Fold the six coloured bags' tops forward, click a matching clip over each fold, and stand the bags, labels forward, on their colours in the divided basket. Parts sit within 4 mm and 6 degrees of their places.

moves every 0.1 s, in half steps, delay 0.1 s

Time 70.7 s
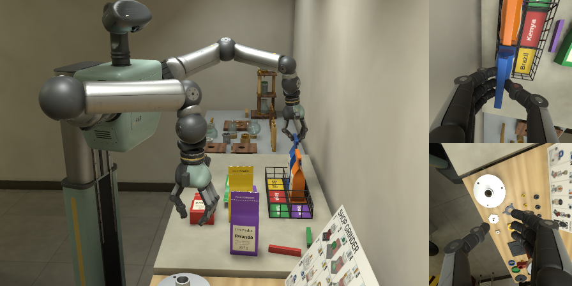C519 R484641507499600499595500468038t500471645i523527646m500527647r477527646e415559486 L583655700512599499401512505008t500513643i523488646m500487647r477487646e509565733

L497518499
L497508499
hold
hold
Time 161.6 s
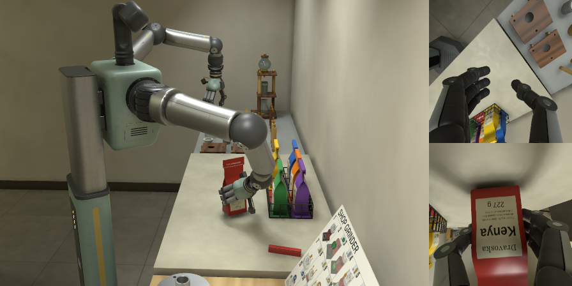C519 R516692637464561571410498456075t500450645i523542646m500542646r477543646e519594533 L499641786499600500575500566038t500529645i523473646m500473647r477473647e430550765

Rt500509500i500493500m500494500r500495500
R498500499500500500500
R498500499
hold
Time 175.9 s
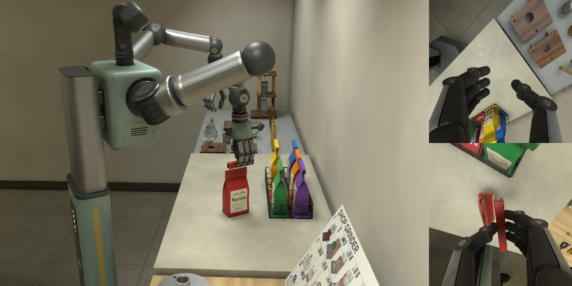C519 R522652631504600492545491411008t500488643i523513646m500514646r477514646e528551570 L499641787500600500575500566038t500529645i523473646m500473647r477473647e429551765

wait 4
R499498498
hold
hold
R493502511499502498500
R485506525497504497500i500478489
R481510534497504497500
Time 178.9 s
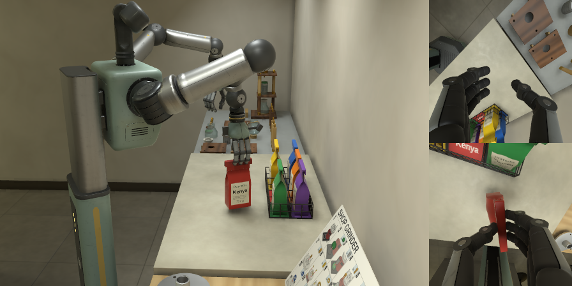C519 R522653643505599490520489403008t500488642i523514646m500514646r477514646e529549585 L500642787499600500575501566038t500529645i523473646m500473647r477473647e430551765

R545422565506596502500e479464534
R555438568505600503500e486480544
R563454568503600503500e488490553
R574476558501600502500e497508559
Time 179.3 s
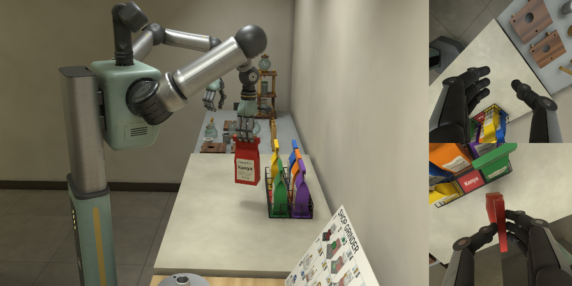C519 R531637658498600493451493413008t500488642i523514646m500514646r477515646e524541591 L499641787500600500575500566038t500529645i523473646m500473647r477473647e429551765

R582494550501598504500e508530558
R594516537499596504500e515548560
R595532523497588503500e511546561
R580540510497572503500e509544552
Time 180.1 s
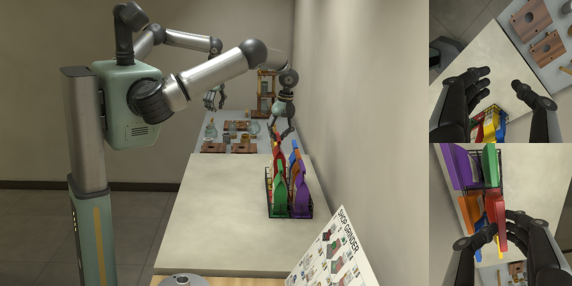C519 R562643671488599499401488507008t500488642i523514646m500514646r477515646e527553611 L499641787499600500575500566038t500529645i523473646m500473647r477473647e429550765

hold
R501498498500500500500
hold
hold
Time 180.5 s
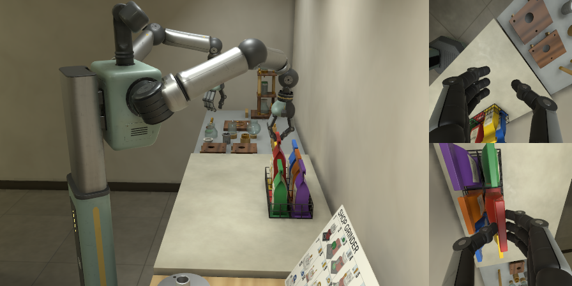C519 R562643671488599500401488507008t500488642i523514646m500514646r477515646e527553611 L499641787500600500575500566038t500529645i523473646m500473647r477473647e429551765

hold
hold
hold
hold
R497498495
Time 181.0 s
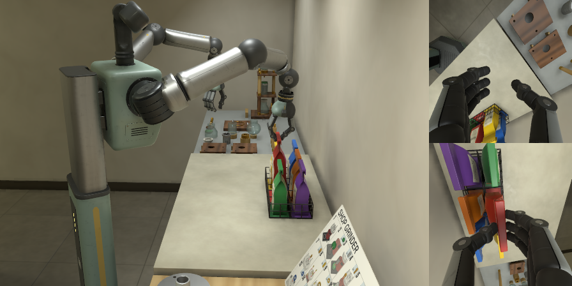C519 R562643671488599500401488507008t500488642i523514646m500514646r477515646e527553611 L499641787500600500575500566038t500529645i523473646m500473647r477473647e429550765

hold
hold
hold
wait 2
R495512497
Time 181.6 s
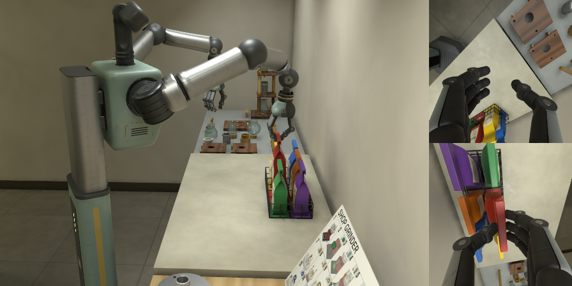C519 R562643671488599499401488507008t500488642i523514646m500514646r477515646e527553611 L499641787500600500575500566038t500529645i523473646m500473647r477473647e429551765

R492530498502502501500
R492548498
R494554498
R497554497
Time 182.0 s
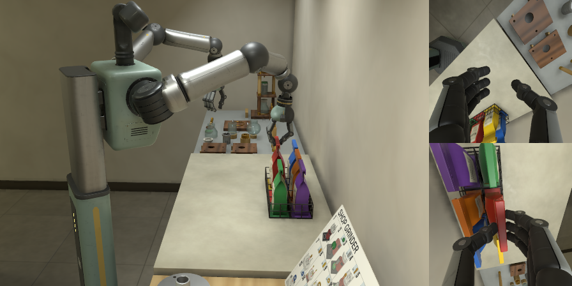C519 R561649671488599500401488508008t500488642i523514646m500514646r477515646e529557610 L499641787500600500575500566038t500529645i523473646m500473647r477473647e429551765

R497548497
R497534497
R497520497
R499508496
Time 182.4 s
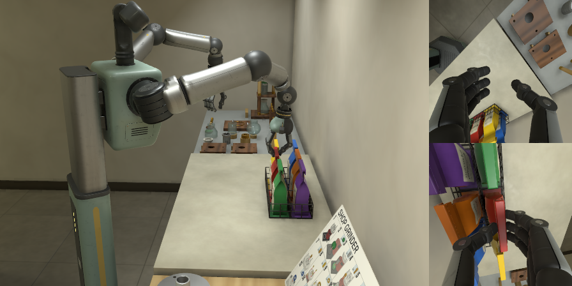C519 R560660671488599500401488508008t500488642i523514646m500514646r477515646e531563610 L499641787499600500575500566038t500529645i523473646m500473647r477473647e429551765

hold
hold
R501502496t500525486i500484494m500484494r500484494
Rt500509496i500494498m500494498r500494498
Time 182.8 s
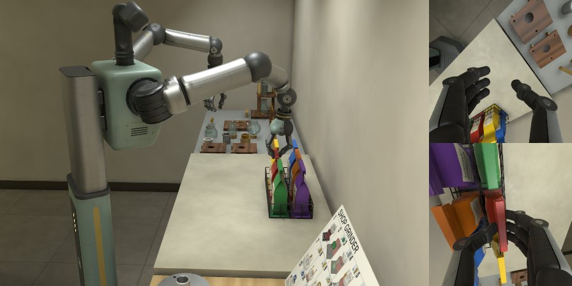C519 R561661671488599500401488508008t500488642i523514646m500514646r477515646e531563610 L499641787500600500575500566038t500529645i523473646m500473647r477473647e429551765

R503502497t500499500i500501500m500501500r500501500
R505502495
Ri500501500m500501500r500501500
Rt500500499i500501500m500501500r500501500
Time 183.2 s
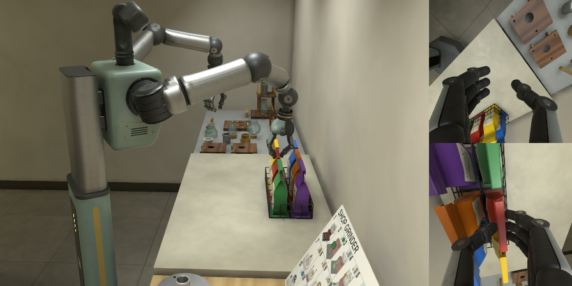C519 R562661671488599500401488508012t500486643i523516647m500516646r477516646e531564611 L499641787500600500575500566038t500529645i523473646m500473647r477473647e429551765

Rt500498500i500503500m500503500r500503500
Rt500492501i500507500m500506500r500506500
Rt500489502
Rt500492502
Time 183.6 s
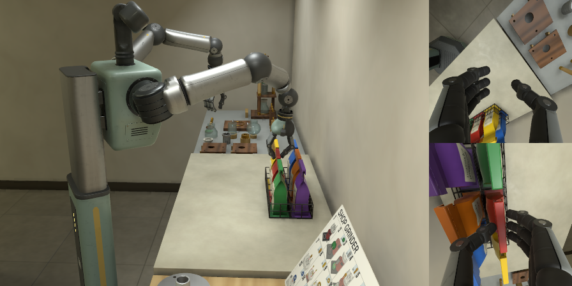C519 R562661671488599500401488508020t500482643i523520647m500520646r477520646e531564611 L499641787500600500575500566038t500529645i523473646m500473647r477473647e429551765

Rt500496501i500501500m500501500r500501500
R499480498t500495501i500503500m500504500r500503500
R497460497t500492500i500506500m500507500r500507500
R485452488t500490500i500510500m500510500r500510500
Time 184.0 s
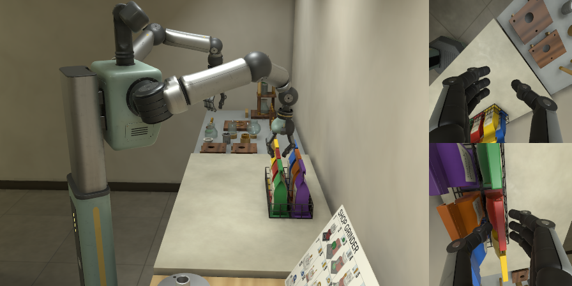C519 R562659671488599500401488508031t500475645i523524647m500524646r477524646e531563610 L499641787499600500575500566038t500529645i523473646m500473647r477473647e429551765

R465458474501500498500t500488500i500511500m500511500r500511500
R441460456499500496500t500488500i500512500m500512500r500512500e500460436
R420458442500500494500t500487500i500512500m500512500r500512500
R408462433500500494500t500487500i500512500m500512500r500512500
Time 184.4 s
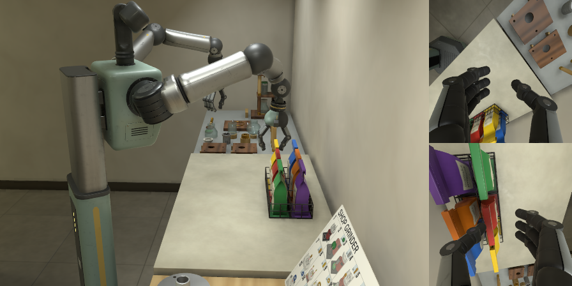C519 R553650665491600500401491508056t500463645i523536647m500536646r477536646e531556601 L499641787499600500575501566038t500529645i523473646m500473647r477473647e429551765

R403470427500500492500t500489500i500510500m500510500r500510500
R402482425498500491500m500506500r500506500
R402492425498500493500e491490432
R414498434498500493500e491492446
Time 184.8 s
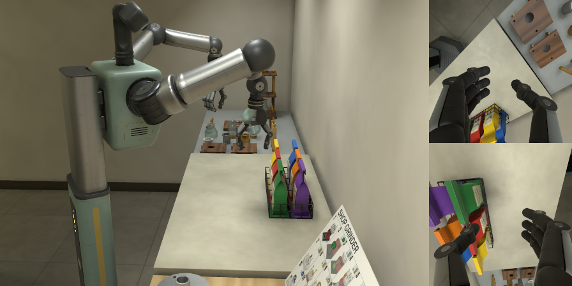C519 R532644650498600500400498508078t500452645i523547647m500547647r477547647e530550581 L499641787500600500575500566038t500529645i523473646m500473647r477473647e429551765

R433498447499500496500e491492463
R459498469
R483500487
hold
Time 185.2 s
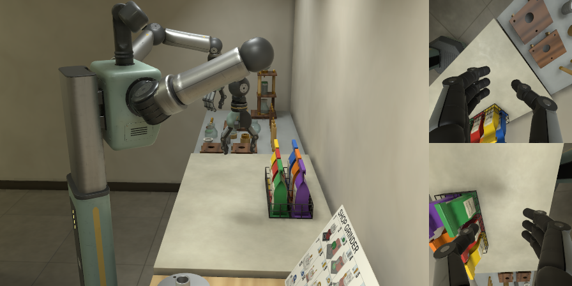C519 R520644641501600500400501508079t500451645i523548647m500548647r477548647e527548571 L499641787500600500575500566038t500529645i523473646m500473647r477473647e429551765

hold
hold
hold
hold
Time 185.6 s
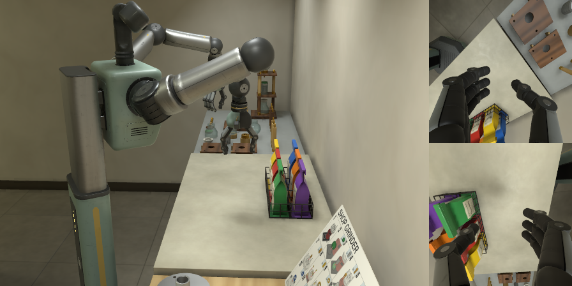C519 R520644641500600500400500508079t500451645i523548647m500548647r477548647e528548571 L499641787499600500575500566038t500529645i523473646m500473647r477473647e429551765

hold
hold
hold
hold
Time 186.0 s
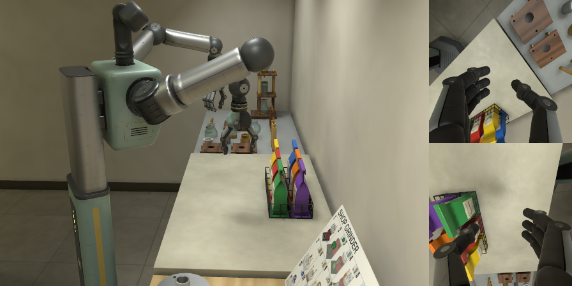C519 R520644641500600500400500508079t500451645i523548647m500548647r477548647e528548571 L499641787500600500575500566038t500529645i523473646m500473647r477473647e429551765

hold
hold
hold
hold
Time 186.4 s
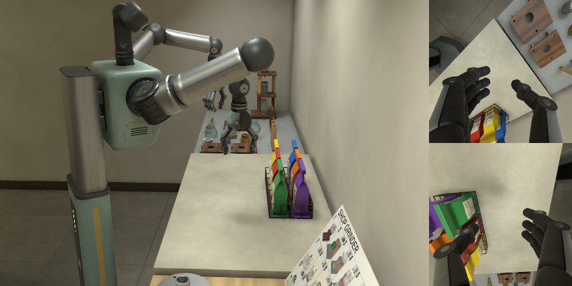C519 R520644641500600500400500508079t500451645i523548647m500548647r477548647e528548571 L499641787499600500575500566038t500529645i523473646m500473647r477473647e429551765

done
